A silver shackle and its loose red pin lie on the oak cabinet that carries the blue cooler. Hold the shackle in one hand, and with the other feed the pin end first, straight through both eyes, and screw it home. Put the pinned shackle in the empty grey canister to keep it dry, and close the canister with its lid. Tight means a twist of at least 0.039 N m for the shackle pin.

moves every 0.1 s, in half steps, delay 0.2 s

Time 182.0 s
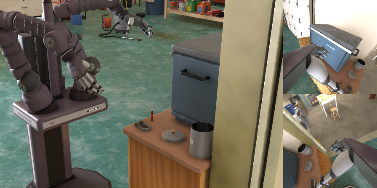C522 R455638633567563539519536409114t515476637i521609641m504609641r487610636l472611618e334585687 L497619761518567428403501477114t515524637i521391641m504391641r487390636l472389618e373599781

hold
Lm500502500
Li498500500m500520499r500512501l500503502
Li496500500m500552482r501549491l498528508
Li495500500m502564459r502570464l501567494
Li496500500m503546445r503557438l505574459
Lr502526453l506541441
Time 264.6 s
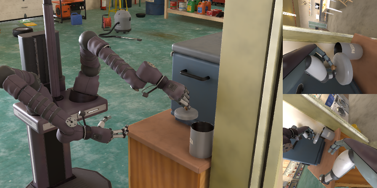C522 R473694640553500585581528449081t515494640i523590641m506590641r491532570l477532563e354633628 L554676646559574533444508583006t515474639i515443640m507463565r491463558l477464552e435613707

L553500436498522499500
L547504447497520501500
L535510463497514501500
L521516478
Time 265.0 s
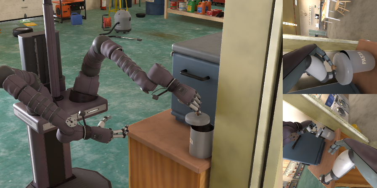C522 R473694640553500585581528449081t515494640i523590641m506590641r491532570l477532563e354633628 L564676634563574525455508589006t515474639i515443640m507463565r491463558l477464552e452618707

L508514491
L502506497500502500500
hold
hold
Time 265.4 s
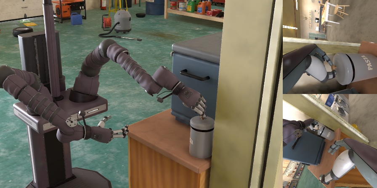C522 R473694640553500585581528449081t515494640i523590641m506590641r491532570l477532563e354633628 L569679628564574521460509591006t515474639i515443640m507463565r491463558l477464552e459623706

hold
L498498503
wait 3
L501500503
L502504504502500501500
L504506505503500502500
L504508505
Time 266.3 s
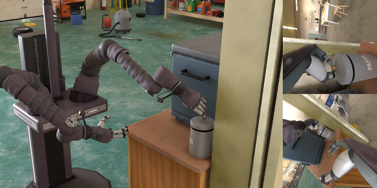C522 R473694640553500585581528449081t515494640i523590641m506590641r491532570l477532563e354633628 L569679628564574521461508592006t515474639i515443640m507463565r491463558l477464552e460624706

L501510506
L500512504
L498512503
L499512502
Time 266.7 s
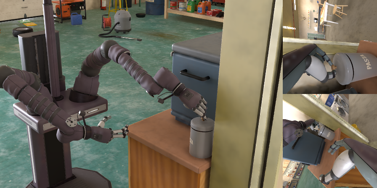C522 R473694640553500585581528449081t515494640i523590641m506590641r491532570l477532563e354633628 L570680628563574522461506592006t515474639i515443640m507463565r491463558l477464552e461625706

L501512503
L501510503
L500510504
L498512503
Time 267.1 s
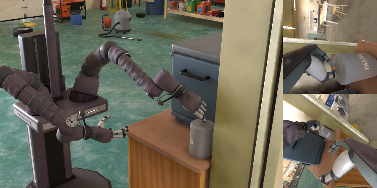C522 R473694640553500585581528449081t515494640i523590641m506590641r491532570l477532563e354633628 L569683628563574522461506592006t515474639i515443640m507463565r491463558l477464552e461626706

L498512503
L501514503
L501516503
L501520503
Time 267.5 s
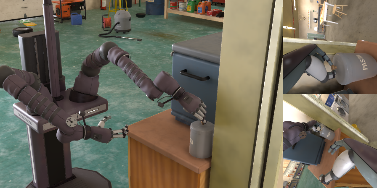C522 R473694640553500585581528449081t515494640i523590641m506590641r491532570l477532563e354633628 L569685628563574522461507592006t515474639i515443640m507463565r491463558l477464552e460626705

L500520504
hold
hold
L501516506501500503500
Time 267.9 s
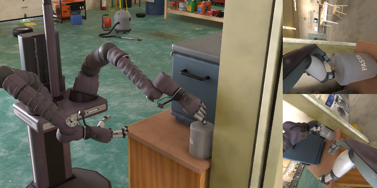C522 R473694640553500585581528449081t515494640i523590641m506590641r491532570l477532563e354633628 L569686628564574521461507592006t514474639i515443640m507463565r491463558l477464552e460627704

hold
Lt504490498
hold
L502510504t502495499i501504499
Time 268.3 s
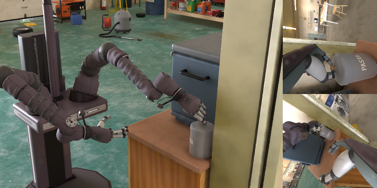C522 R473694640553500585581528449081t515494640i523590641m506590641r491532570l477532563e354633628 L569686628564574521461507592006t513474639i515443640m507463565r491463558l477464552e460627704

L502500504500500500500t500501500i500501500
L502494504t501503500i500498500
L502492504t501504500i500496500
L500478504t501510500i500489500m500501504r500502503l500501502
L495454504t501509500m500502508r500502506l501502505
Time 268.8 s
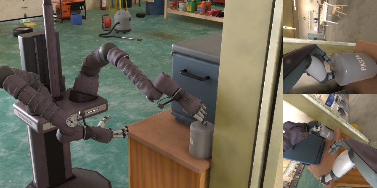C522 R473694640553500585581529449081t515494640i523590641m506590641r491532570l477532563e354633628 L569686628563574521461507592008t513476639i515442641m507463565r491463558l477464552e460627704

L484430507m500503509r500502506l501502505
L467420512m499500508r500501507l500501506
L452418517m499500506r500502506l500502505
L443420521r500502505l500502504
